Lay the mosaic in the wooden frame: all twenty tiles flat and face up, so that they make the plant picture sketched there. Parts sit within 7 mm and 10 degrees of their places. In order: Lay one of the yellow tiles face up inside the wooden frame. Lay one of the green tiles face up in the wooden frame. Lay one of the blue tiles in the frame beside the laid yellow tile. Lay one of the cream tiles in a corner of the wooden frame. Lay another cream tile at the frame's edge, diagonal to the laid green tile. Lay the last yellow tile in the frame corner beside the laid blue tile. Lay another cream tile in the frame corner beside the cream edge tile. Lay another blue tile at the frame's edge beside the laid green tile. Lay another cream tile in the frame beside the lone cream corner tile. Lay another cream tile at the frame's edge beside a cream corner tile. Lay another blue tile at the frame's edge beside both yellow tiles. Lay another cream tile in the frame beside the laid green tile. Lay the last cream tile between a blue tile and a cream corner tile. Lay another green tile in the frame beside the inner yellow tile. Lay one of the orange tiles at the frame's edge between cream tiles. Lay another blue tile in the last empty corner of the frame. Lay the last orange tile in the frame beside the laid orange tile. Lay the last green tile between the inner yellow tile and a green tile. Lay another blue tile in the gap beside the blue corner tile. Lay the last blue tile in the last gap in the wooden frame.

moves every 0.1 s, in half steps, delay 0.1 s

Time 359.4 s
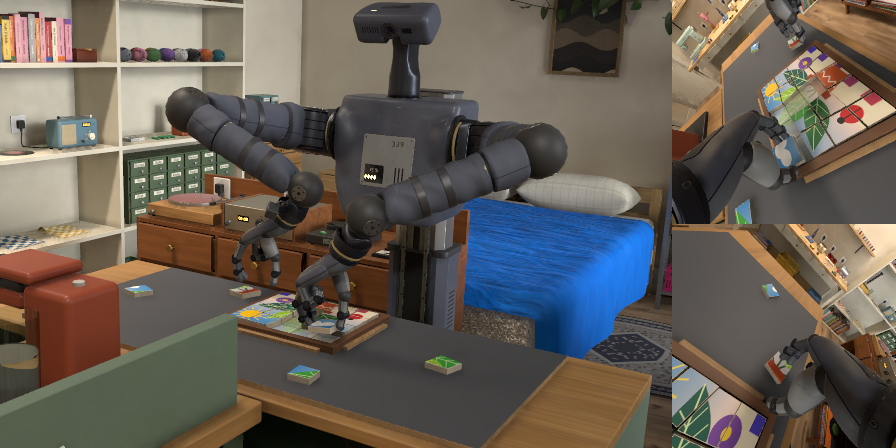C512 R462622663501600501413501549061t515509624i524585626m506585625r490540566l478539560e423538681 L500622597510599494586489451042t515481624i523424625m506424625r490457556l478458551e588542595

R481508512500524502500
R493504505500510500500
R498500502500504500500
hold
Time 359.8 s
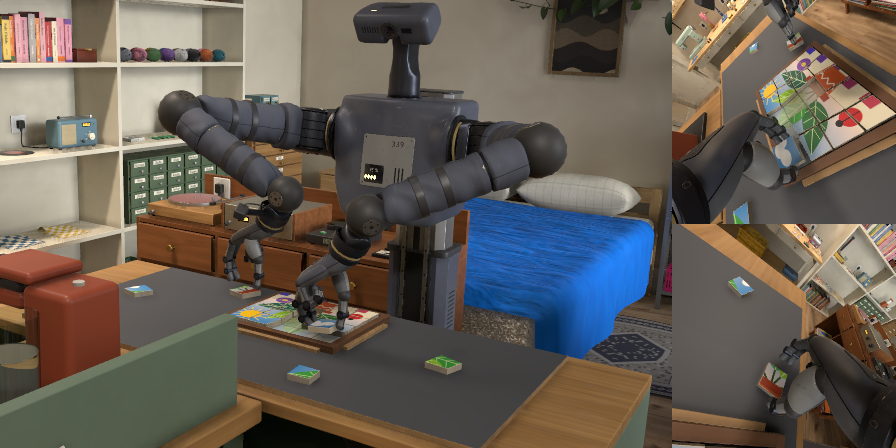C512 R456623666500600500427500568061t515509624i524585626m506585625r490540566l478539560e419539687 L501622598510599494586489451042t515481624i523424625m506424625r490457556l478458551e588542595

R500500500
hold
hold
hold
R500508502t500503500i500499500m500499500 L502504502500502500500
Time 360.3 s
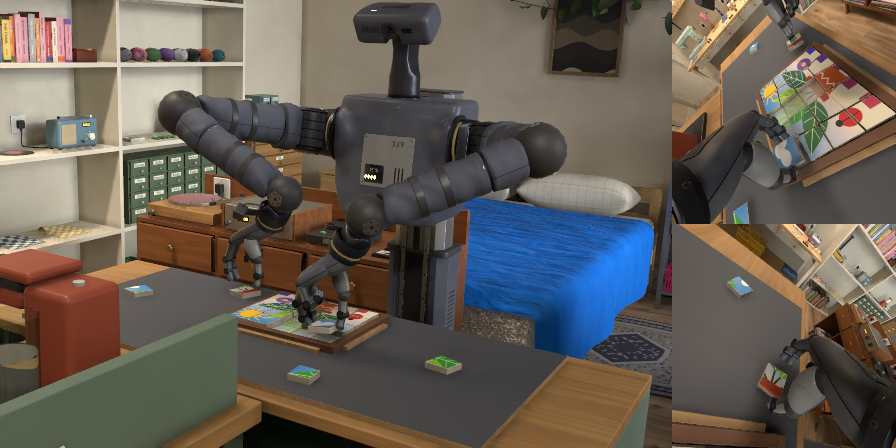C512 R456623666500600500427500569061t515509624i524585626m506585625r490540566l478539560e419539687 L500622598510599494586489451042t515481624i523424625m506424625r490457556l478458551e588542595

R501516504500502500500t501509500i500496500m500496500r500500499l500500499 L501510504
R502520502t500503500i500499500m500499500r499500500l501500500 L500514502500502500500
R500520500t500508500i500496500m500495500r500500498l501500499 L500512500
R500514500t500496500i500500499m499500500r500500501l500500501 L500508500500502502500
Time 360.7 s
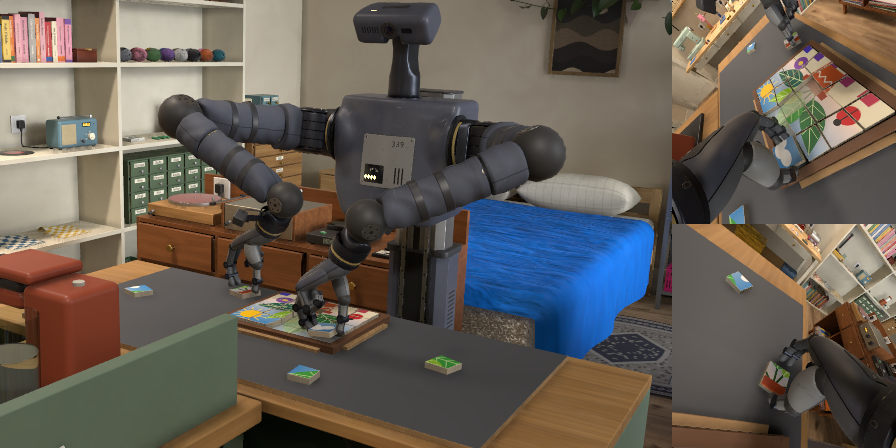C512 R456627667500600500428500569053t515514624i524583626m506583625r490540565l479539559e419541686 L501624599510599494586489450042t515481624i523424625m506424625r490457556l478458551e587543595

R500508500t500496500i500500499m499500500 L500506500
R500506500t500495500i500501500m500502500r500500501 L502504502500500500500
hold
L500500500
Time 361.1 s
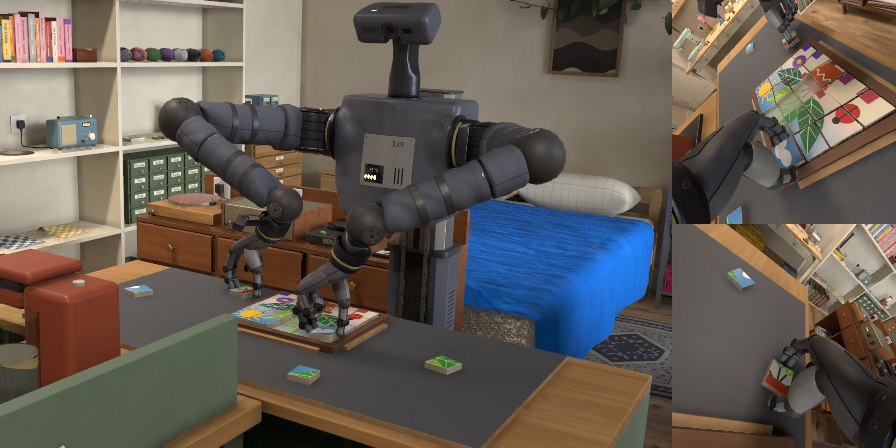C512 R456629667500600500428500569056t515511624i524582625m506583625r490540566l478539560e419543686 L501626599509599494585489449042t515481624i523424625m506424625r490457556l478458551e588544594

hold
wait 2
Rt500509500i500492500m500492500 Lt500492499i500504500m500504499
R498500500t500503500i500499500m500499500 L500502500t500499500i500501500m500501500
Rt500508500i500497500m500497500r500500499l501500498 Lt500502500i500499500m500498500
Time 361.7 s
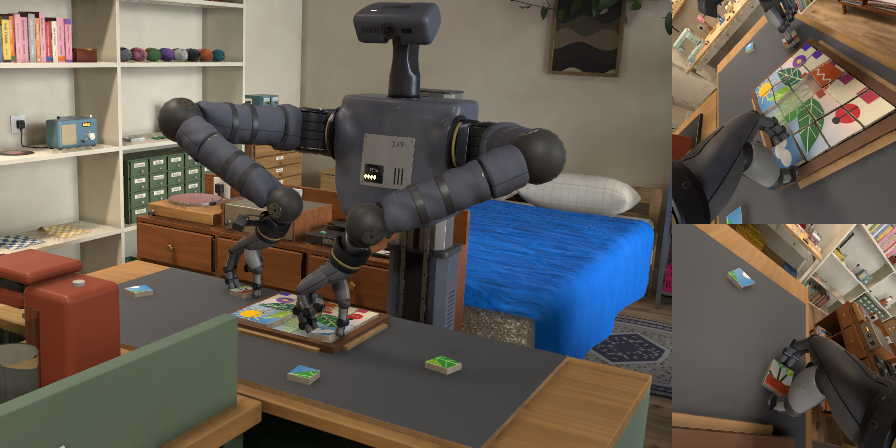C512 R456629666500600500428500569053t515513624i524581625m506581625r490540566l478539560e419543686 L501626599509599494585489449042t515481624i523424625m506424625r490457556l478458551e588544594

Rt500504500i500495500m500495500r500500499l501500500 Lt500503500i500497500m500497500
Ri500495500m500495500r500500501 L500496500t500503500i500496500m500496500
Rt500504500i500495500m500495500r500500501 L500492502t500508500i500492500m500493500r500501502l500501501
R500498500t500503500i500499500m500499500 L500484502i500494500r500504504l501502505
